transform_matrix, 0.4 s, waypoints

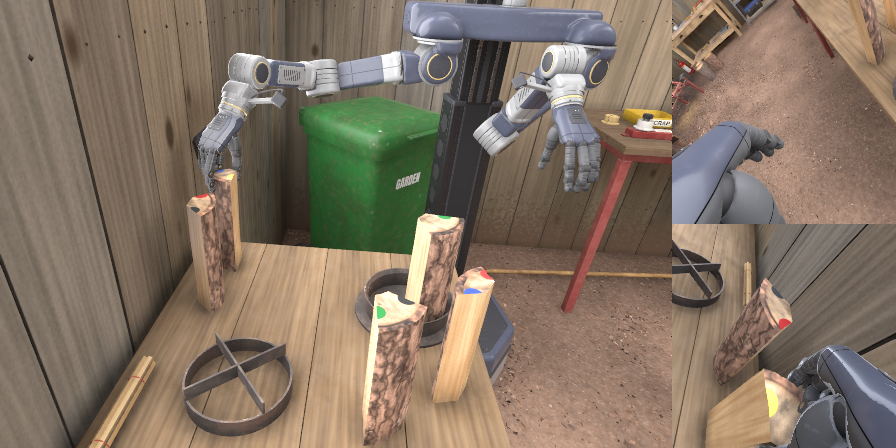R 397 -734 206, -1 0 -100, 79 -61 0, 36, tips 15 10 125, 15 78 125, 6 44 71, -10 40 63, -21 39 57. L 464 -38 254, 0 0 -100, -100 0 0, 96, tips 15 12 123, 21 -106 124, 4 -106 125, -13 -107 122, -28 -104 102. Base. Camera 1267 -598 586, -87 11 -48, 10 99 5
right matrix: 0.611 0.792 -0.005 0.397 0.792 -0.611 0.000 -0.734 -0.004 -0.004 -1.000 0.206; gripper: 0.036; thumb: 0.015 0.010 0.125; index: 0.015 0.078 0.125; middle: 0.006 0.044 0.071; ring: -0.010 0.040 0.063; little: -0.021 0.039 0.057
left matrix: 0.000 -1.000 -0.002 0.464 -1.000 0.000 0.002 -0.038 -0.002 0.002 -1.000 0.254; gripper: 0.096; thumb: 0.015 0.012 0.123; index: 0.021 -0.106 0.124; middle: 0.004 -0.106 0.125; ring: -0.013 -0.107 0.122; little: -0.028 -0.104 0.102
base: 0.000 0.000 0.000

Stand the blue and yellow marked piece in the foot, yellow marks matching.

right matrix: 0.607 0.795 -0.002 0.404 0.795 -0.607 -0.002 -0.727 -0.003 -0.001 -1.000 0.231; gripper: 0.022; thumb: 0.017 0.038 0.120; index: 0.018 0.050 0.118; middle: 0.006 0.044 0.067; ring: -0.010 0.040 0.059; little: -0.021 0.040 0.053
left matrix: 0.000 -1.000 -0.003 0.464 -1.000 0.000 0.004 -0.038 -0.004 0.003 -1.000 0.254
